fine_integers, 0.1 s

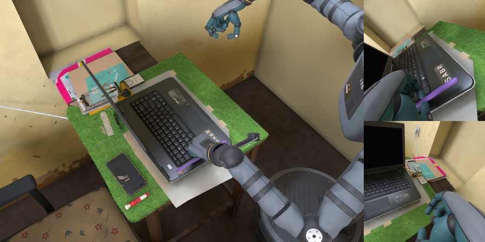R 485 -211 233, -9 31 -94, 99 -9 -13, 16, tips 17 25 106, 17 69 107, 6 43 74, -10 40 66, -21 39 60. L 486 116 34, 6 -11 -99, -72 69 -11, 0, tips 18 -35 106, 19 -55 107, 6 -45 63, -10 -43 56, -22 -42 51. Camera 449 668 959, 12 -58 -80, -98 -19 0
48457,-21053,23300,-21131,-18861,-2037,1600,1739,2509,10636,1721,6905,10743,647,4313,7403,-975,4031,6619,-2142,3872,5953,48591,11577,3402,-12242,28762,-1873,22,1793,-3466,10590,1880,-5503,10734,642,-4472,6294,-986,-4305,5586,-2174,-4165,5119

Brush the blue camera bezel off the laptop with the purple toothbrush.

48454,-21055,23301,-21131,-18864,-2033,1611,1720,2418,10614,1735,6856,10756,649,4322,7330,-978,4043,6554,-2122,3868,5960,48161,12046,3359,-12247,28774,-1861,0,1915,-4283,10185,1986,-4644,10231,641,-4475,6288,-997,-4332,5565,-2136,-4165,5120
